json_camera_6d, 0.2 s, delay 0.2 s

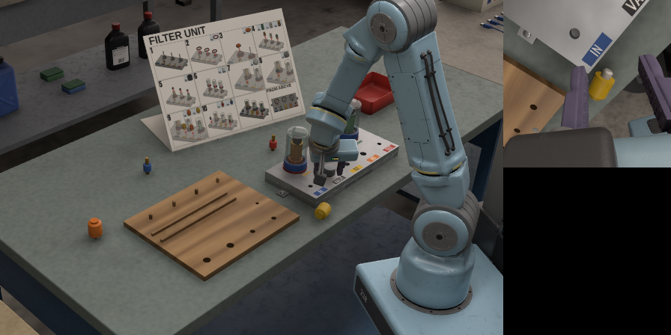R 155 7 1784, -4 62 78, 100 -4 8, 42. Base. Camera 1918, 4 -84 -55
{"arm": {"position": [0.155, 0.007, 1.784], "rotation": [-0.084, -0.781, 0.618, 0.996, -0.041, 0.083], "gripper": 0.042}, "base": [0.000, 0.000, 0.000]}

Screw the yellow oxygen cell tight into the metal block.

{"arm": {"position": [0.146, 0.023, 1.767], "rotation": [0.153, -0.831, 0.534, 0.986, 0.097, -0.133], "gripper": 0.042}, "base": [0.000, 0.000, 0.000]}
